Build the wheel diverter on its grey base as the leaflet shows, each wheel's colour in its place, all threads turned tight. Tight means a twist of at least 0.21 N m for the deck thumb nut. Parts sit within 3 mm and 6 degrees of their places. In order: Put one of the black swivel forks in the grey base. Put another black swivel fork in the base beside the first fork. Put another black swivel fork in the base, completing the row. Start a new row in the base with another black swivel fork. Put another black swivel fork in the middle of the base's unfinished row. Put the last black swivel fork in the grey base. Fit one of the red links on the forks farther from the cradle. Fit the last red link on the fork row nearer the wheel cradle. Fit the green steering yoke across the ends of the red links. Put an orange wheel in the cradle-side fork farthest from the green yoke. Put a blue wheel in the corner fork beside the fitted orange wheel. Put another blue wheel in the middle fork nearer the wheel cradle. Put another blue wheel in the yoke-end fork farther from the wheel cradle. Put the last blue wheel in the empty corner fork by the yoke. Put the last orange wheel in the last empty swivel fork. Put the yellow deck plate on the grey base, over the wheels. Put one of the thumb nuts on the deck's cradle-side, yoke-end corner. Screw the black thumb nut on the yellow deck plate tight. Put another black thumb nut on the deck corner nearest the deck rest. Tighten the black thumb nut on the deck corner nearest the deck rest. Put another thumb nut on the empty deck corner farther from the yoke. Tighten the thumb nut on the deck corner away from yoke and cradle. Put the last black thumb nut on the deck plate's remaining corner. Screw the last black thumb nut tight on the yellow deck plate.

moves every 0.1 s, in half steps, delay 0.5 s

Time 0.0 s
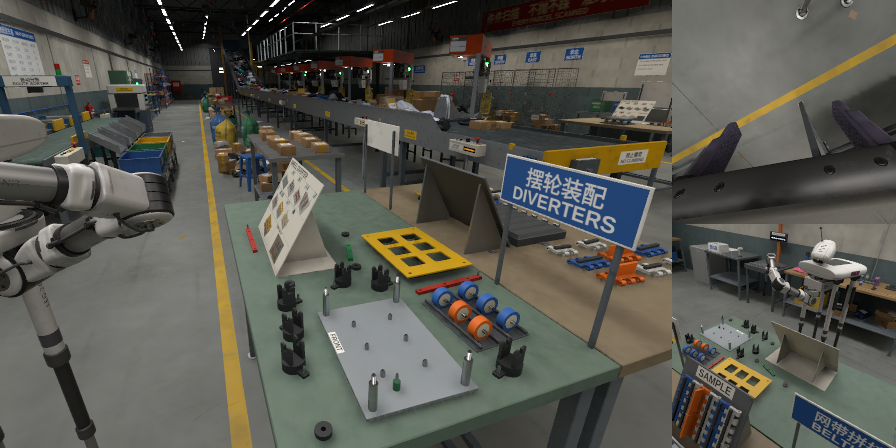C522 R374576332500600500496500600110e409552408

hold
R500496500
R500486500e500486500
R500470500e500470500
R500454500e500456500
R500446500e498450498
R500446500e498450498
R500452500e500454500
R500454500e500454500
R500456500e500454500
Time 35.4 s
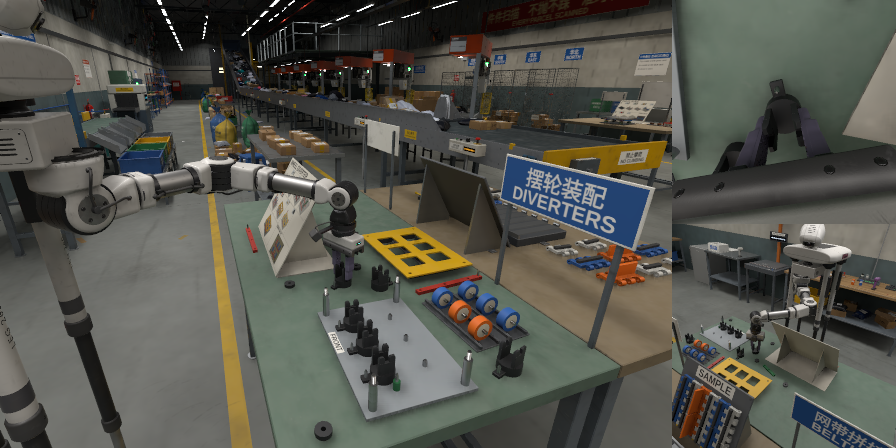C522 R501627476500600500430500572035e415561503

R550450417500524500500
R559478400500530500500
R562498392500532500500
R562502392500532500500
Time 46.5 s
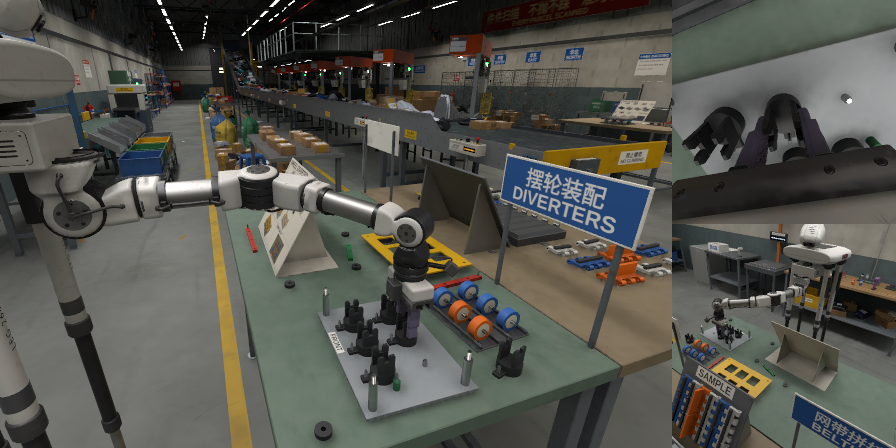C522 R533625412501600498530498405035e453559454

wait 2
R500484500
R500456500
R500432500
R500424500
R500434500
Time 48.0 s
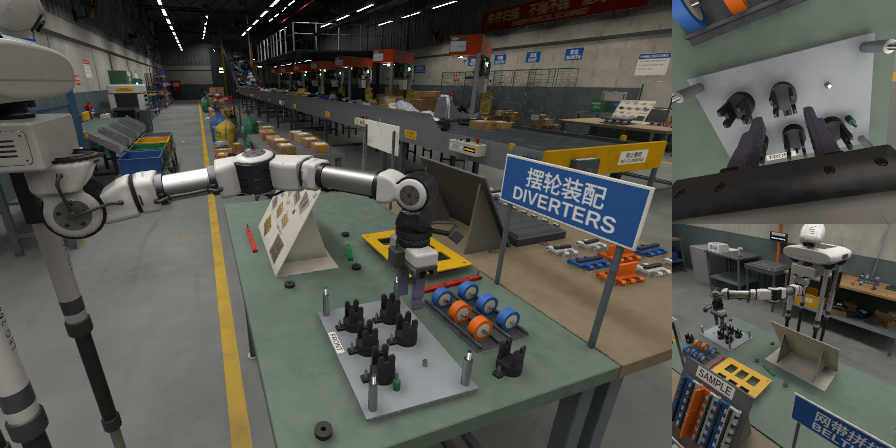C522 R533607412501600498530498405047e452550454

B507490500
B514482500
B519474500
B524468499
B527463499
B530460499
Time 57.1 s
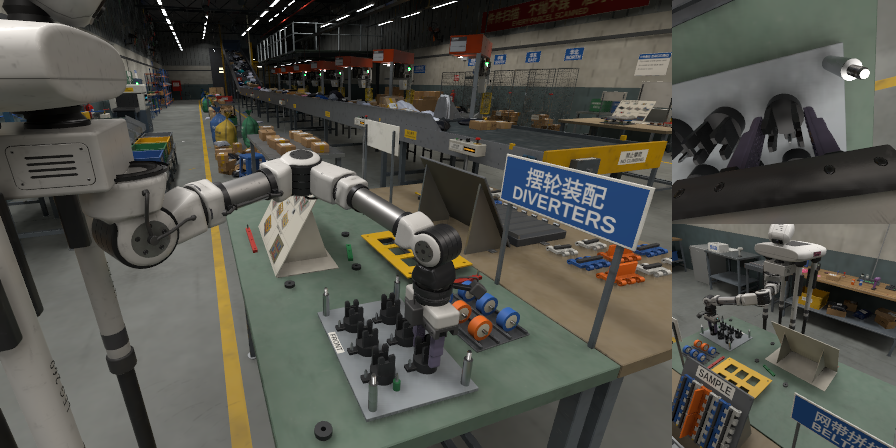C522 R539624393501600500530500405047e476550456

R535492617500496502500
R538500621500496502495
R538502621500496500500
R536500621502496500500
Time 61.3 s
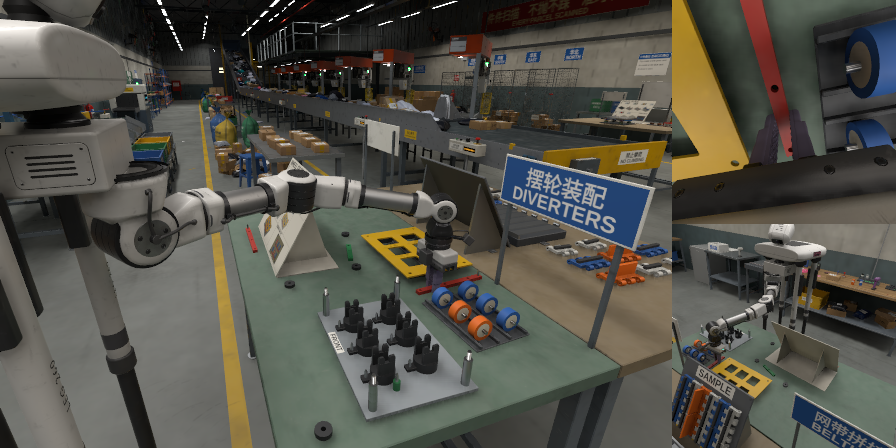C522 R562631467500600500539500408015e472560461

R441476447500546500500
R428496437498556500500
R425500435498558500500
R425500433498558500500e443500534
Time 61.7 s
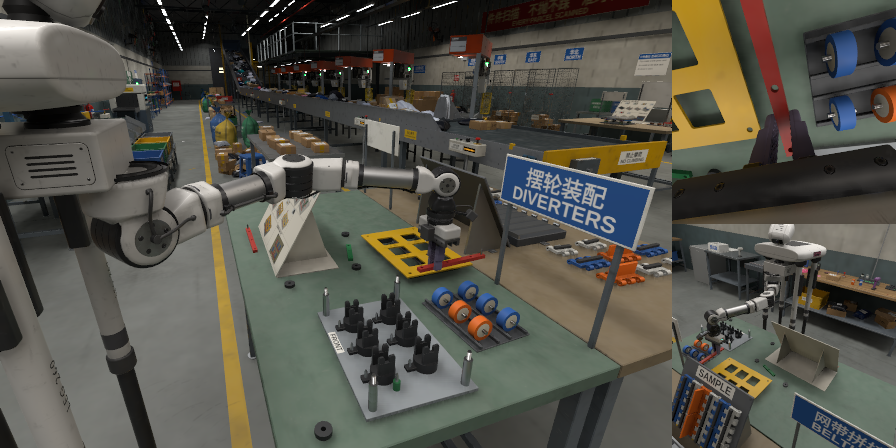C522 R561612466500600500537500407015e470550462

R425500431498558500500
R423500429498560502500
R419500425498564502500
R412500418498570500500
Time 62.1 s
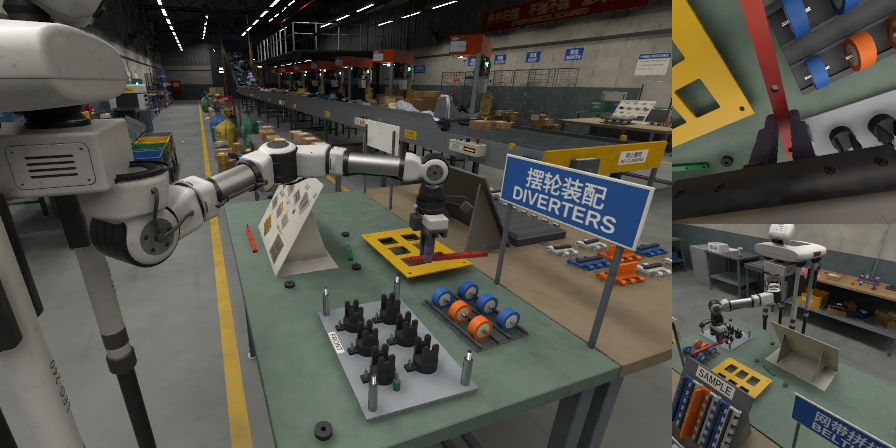C522 R549607456501600501505501400015e458546470

R405500415498574500500
R401500411498578500500
R401502411498578502500
R409516414498572502500
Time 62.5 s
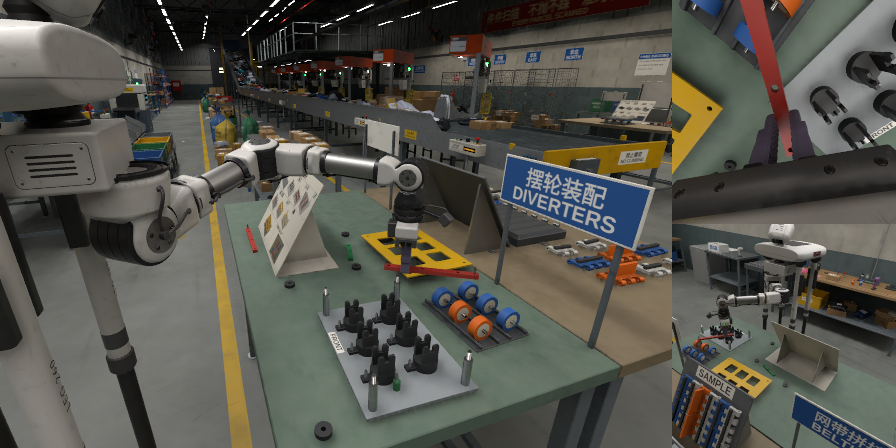C522 R533607442501600501465501406015e448546475

R421532427498562502500e489526509
R447552451498540500500
R474564476498520500500
R493558491
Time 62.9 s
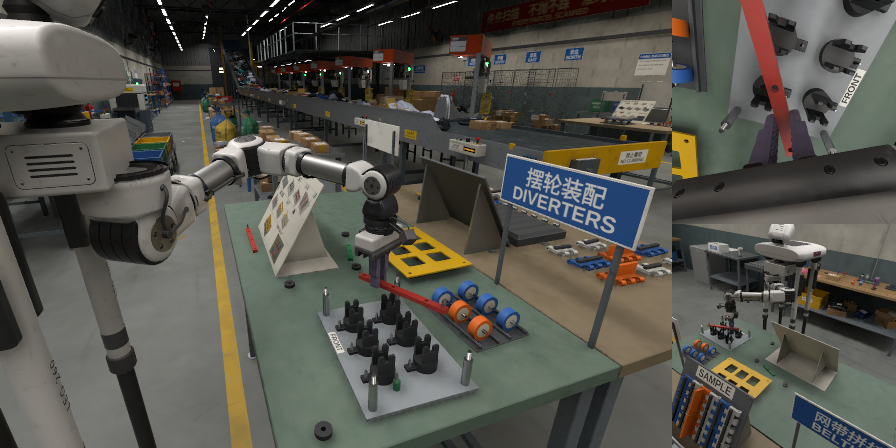C522 R514607425501600500423501437015e440545478

R498540496
R500518498
hold
R500500500
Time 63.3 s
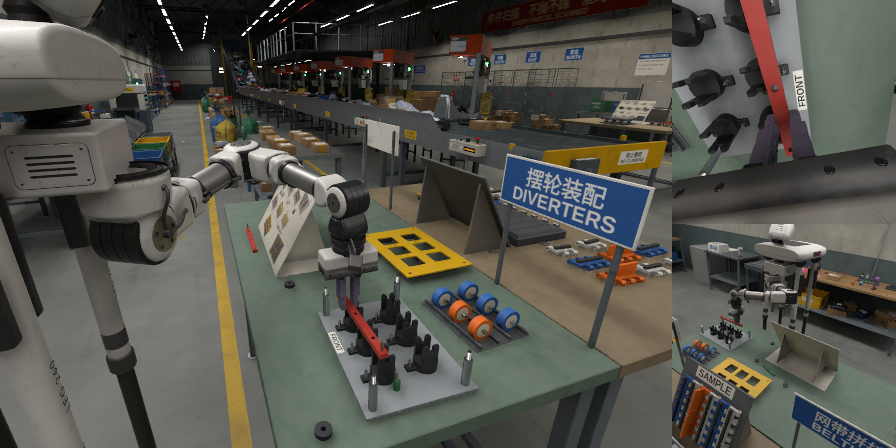C522 R500615413501600500405501468015e439551479

hold
hold
R502510502500502500500
R503520506
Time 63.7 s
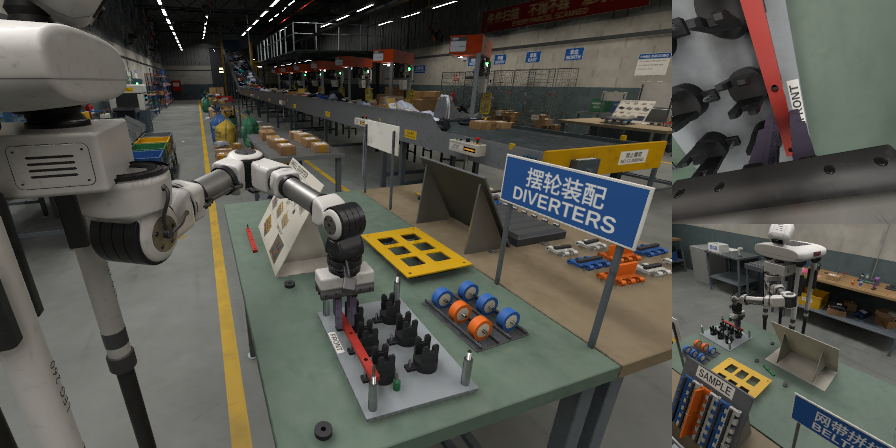C522 R500622412500600499405500470015e440554479

R502528504
R500530502
R500528500500500498500
R500524500
R500514500
hold
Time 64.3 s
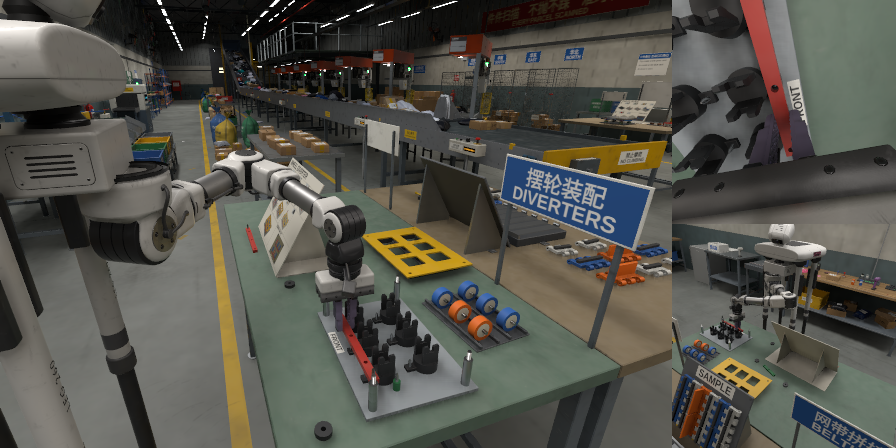C522 R500625413500600500404500471015e440555479

hold
R500500500
hold
hold
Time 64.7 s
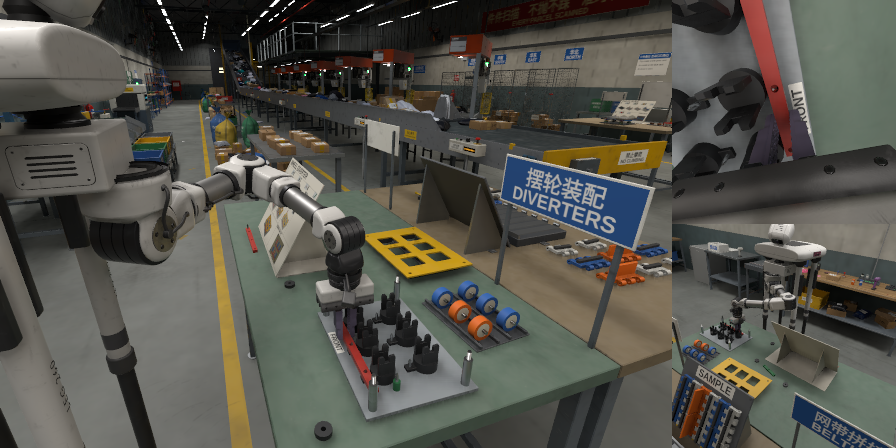C522 R500630413501600500404501470015e440557479

hold
R500500500500500500511
hold
hold
hold
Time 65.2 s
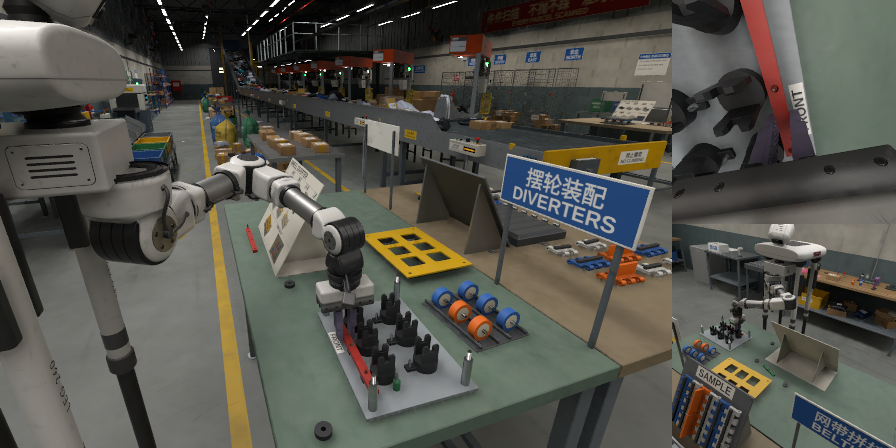C522 R500630413501600500404501470015e440557479

R500492500
R500468500
R498438504500498500500
R495406515500492500500
R485396536500480500500
R470412567500462500500
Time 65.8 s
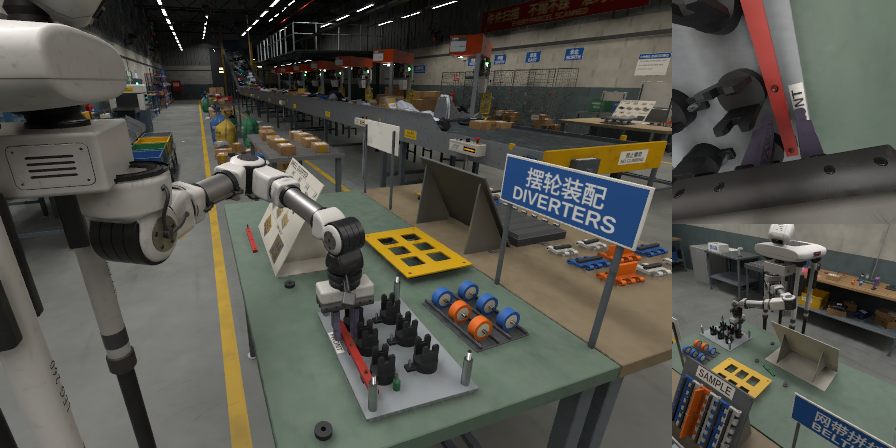C522 R500630413501600500404501470026e440557479

R457438593500448502503
R450460609500438502500
R449470615500434502500e378494506
R447476618500434500500e379498497
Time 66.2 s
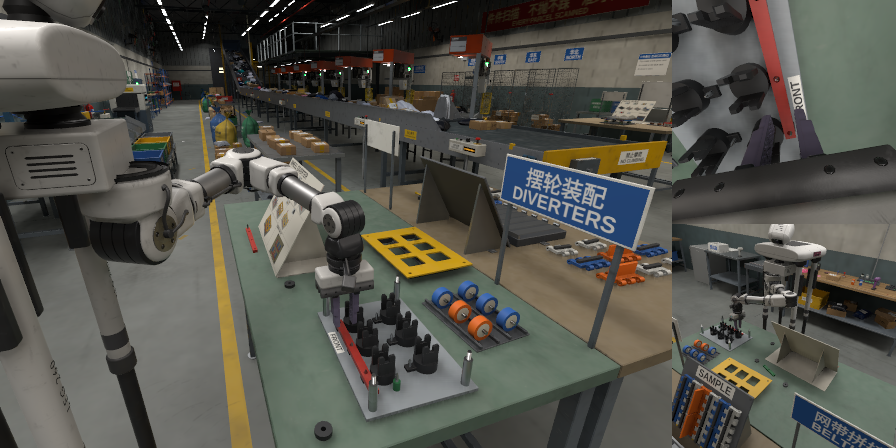C522 R500616415501600500406501467026e435548480

R447476616500434500500e390490488
R447476618500434502500
R447476616500434502500
R447476616502434502500
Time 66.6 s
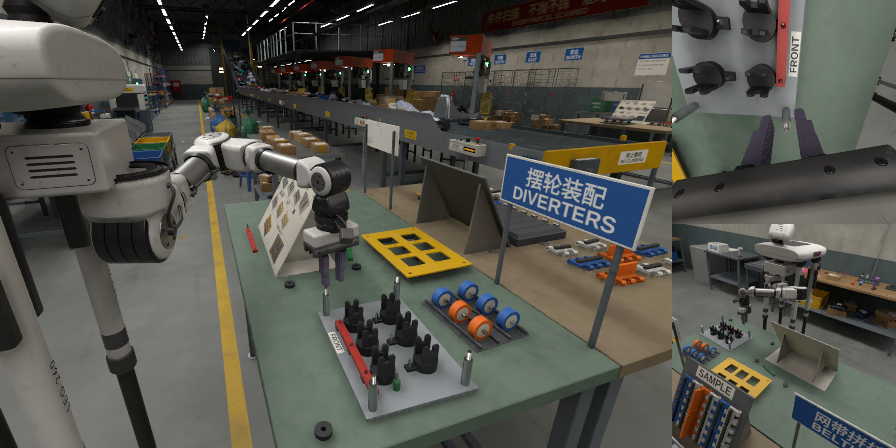C522 R491604433501600500424501435027e411543482

R447476616502434502503
R447476616502434500500
R447478616500434500504
R447476616500434500500
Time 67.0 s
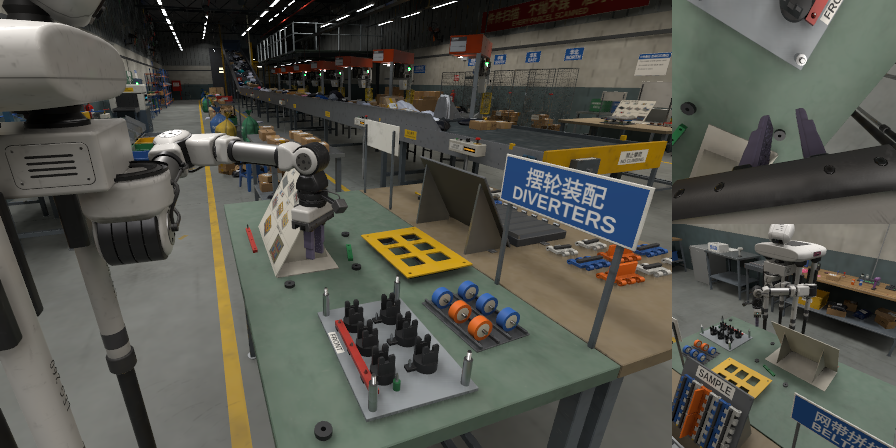C522 R479598460500600500466500406029e391541479

R447476616502434502500
R447476616502434502500
R447478616502434502500
R447478616502434502500
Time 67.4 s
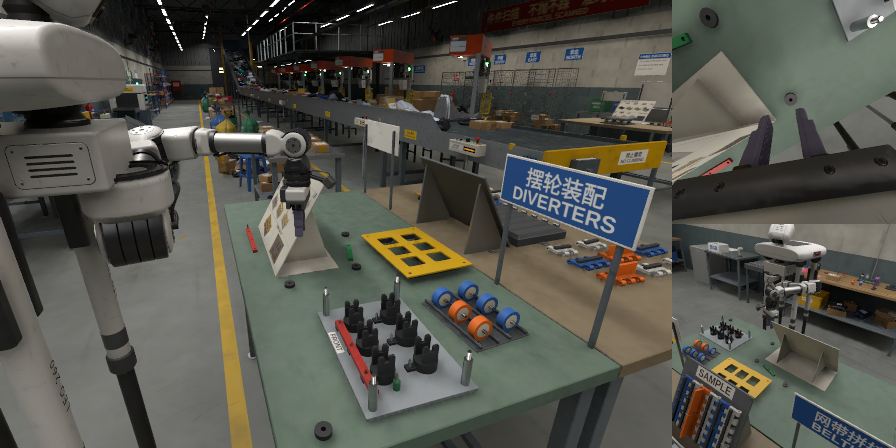C522 R470594480500600500507500400033e378538474

R445482614502434502503
R440492612502434500500
R436510607502432500500
R431534597502432500500
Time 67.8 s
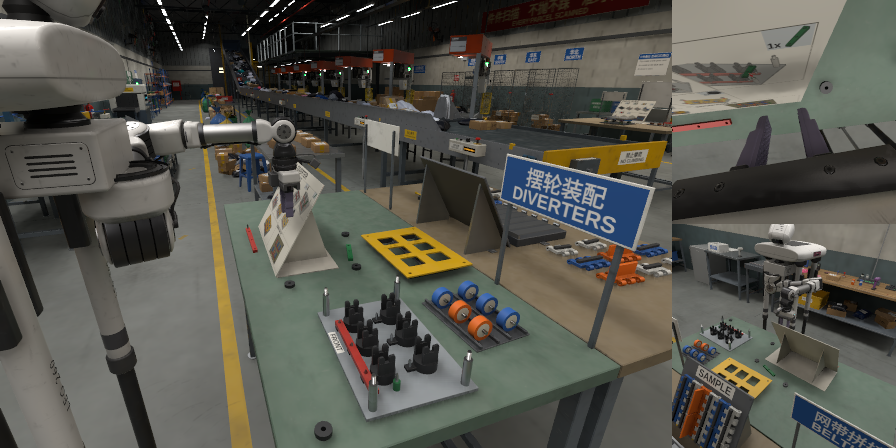C522 R459589503500600500551500414033e375535472

R428552589502432502500
R426564583502434502500
R425566581502434502500
R425570579502434500500
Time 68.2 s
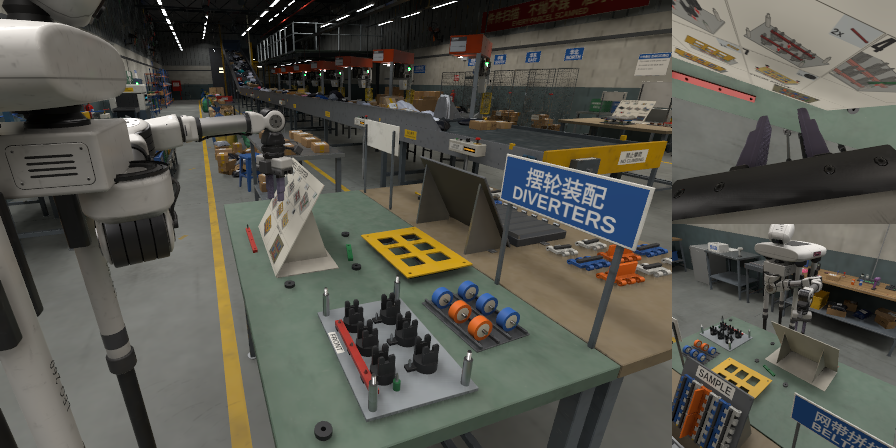C522 R447586526500600500584500446036e376535472

R433568575502440500500
R445568557502454502500
R465564537502470502500
R486556517
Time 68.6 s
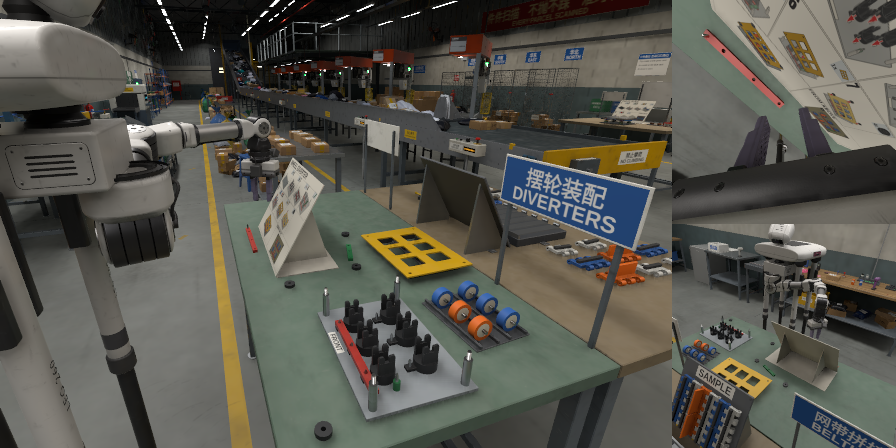C522 R432596544499600499600501491036e377541474

R497550506500496500500
R502546500
R502542500
R502536500
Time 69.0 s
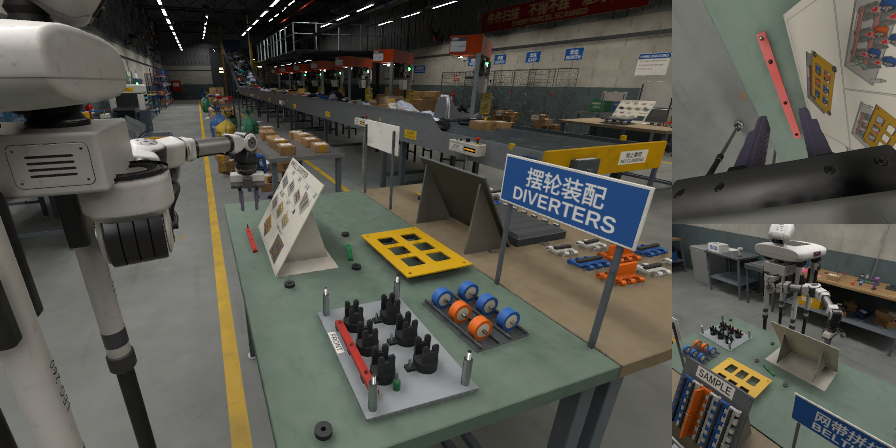C522 R419609558500600499596501529036e380549477

R500528500
R500516500
hold
hold
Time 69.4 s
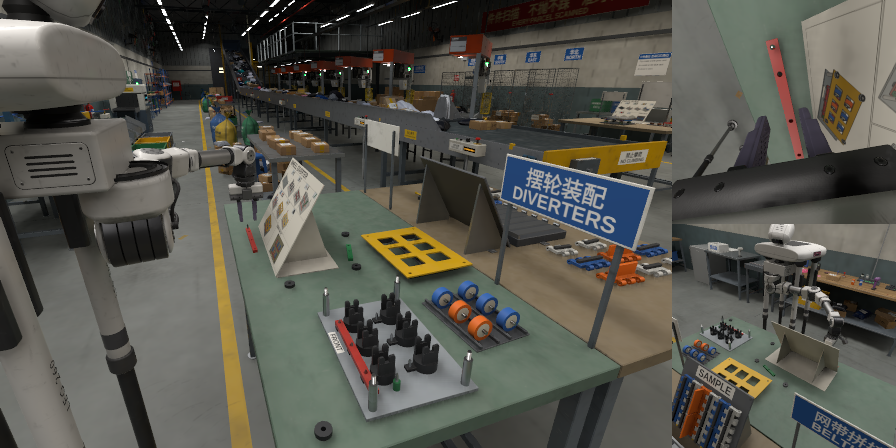C522 R418619559500600499594501533036e381554478

R502524500502500500500
R502548502
R502556502
R502542502502500500464
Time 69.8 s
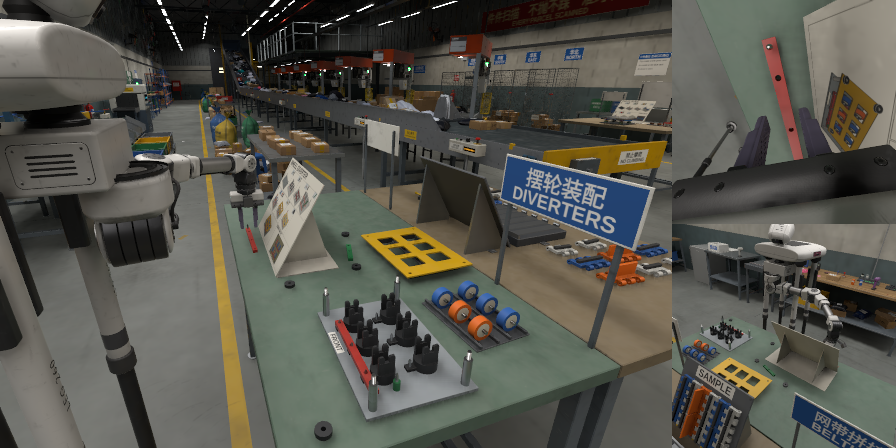C522 R418624560500600499594501533036e381556478

R500524498
hold
hold
hold
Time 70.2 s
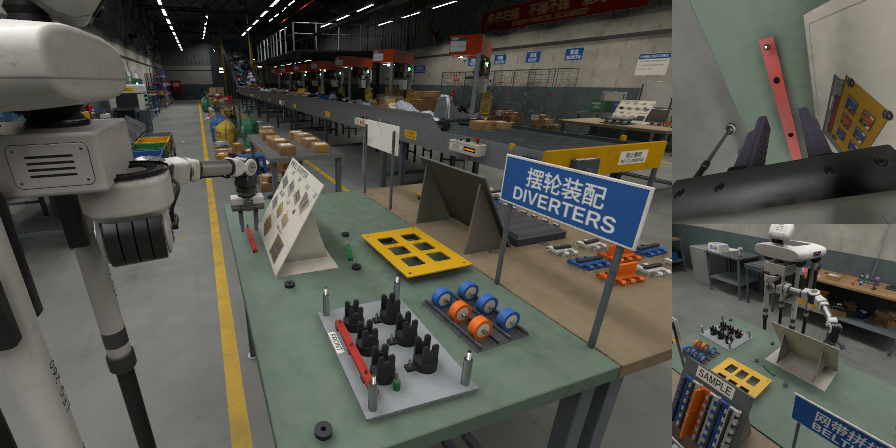C522 R419630560500600500594500533036e382560479

hold
hold
hold
R500482502
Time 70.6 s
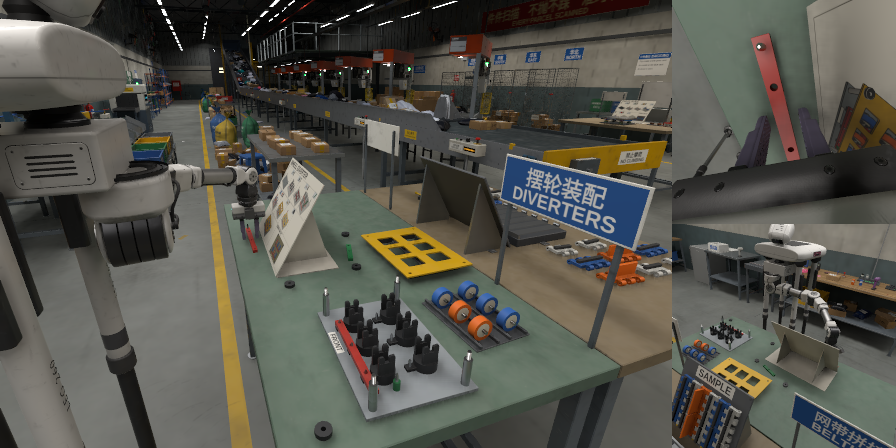C522 R419634560500600501594500533021e381561478

R500466502
R500454502
R500456500
R500454500
R500454500
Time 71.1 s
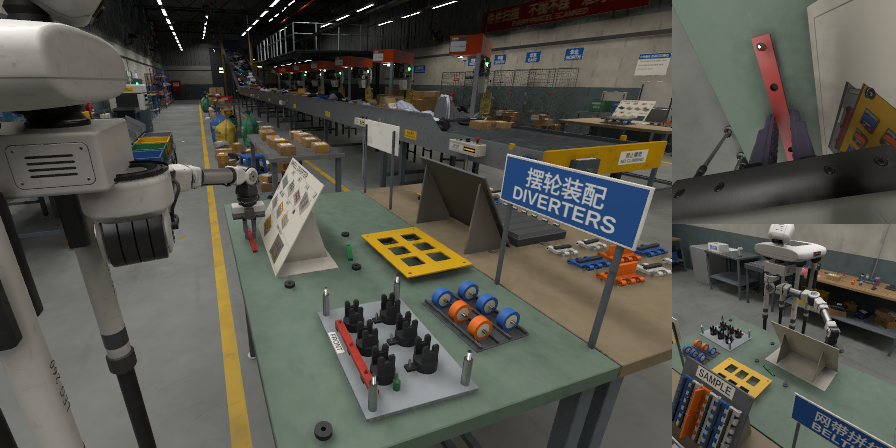C522 R419632560500600501594500533015e381561478

R500456500
R500456500
R500456500
R500456500
